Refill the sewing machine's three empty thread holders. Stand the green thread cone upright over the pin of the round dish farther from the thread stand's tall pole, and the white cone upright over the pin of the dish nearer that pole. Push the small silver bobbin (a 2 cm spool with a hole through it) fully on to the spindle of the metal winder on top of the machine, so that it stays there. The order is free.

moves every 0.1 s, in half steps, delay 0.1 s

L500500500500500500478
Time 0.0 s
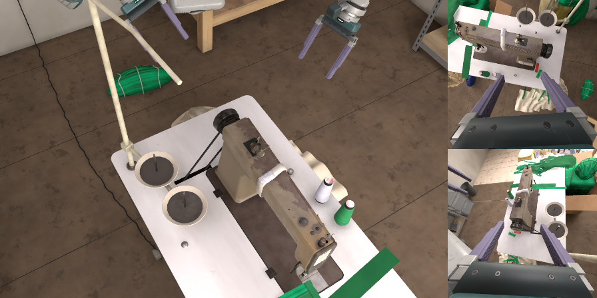C555 R475695458559570460424531443080e404689505 L566707458463588470427493568080e592679526

R483494501501504504500 L506506489500494500500
R455488502503510510500 L517518474500482500500
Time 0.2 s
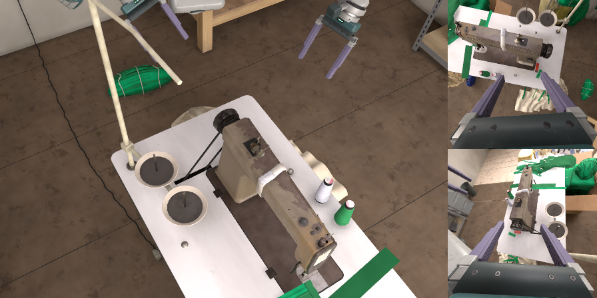C555 R474695458558571459423531444080e404688505 L566708458464588469426493566080e592679526

R425490504505516516500 L526528460499472497500
R402502509506522521500 L533532452499466497500e497516484
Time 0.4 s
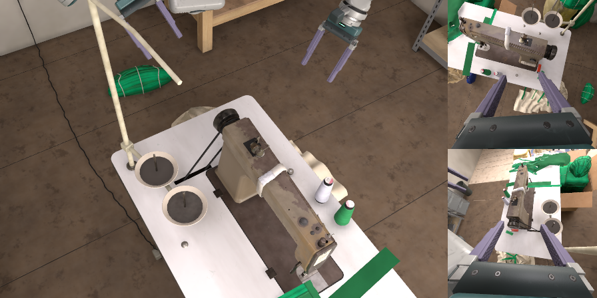C555 R467694459551575458418527449080e400685506 L569711454467588466420493559061e592679525

R387512514507524523500 L535534447499462497500e495520477
R384518517509524524500 L536534445499462497500e500512477
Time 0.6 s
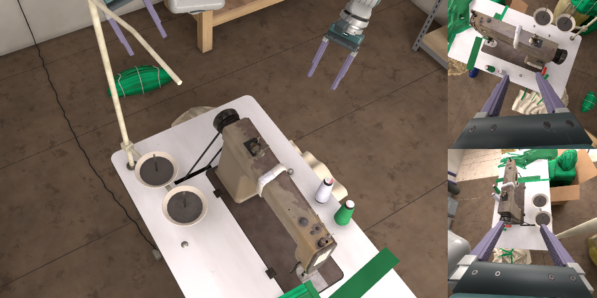C555 R455695460541579455412521457080e395682512 L572714448472588462412493547058e592681523

R385524516511524525500 L538534445499462496500
R385528516513524524500 L539536448499462496500
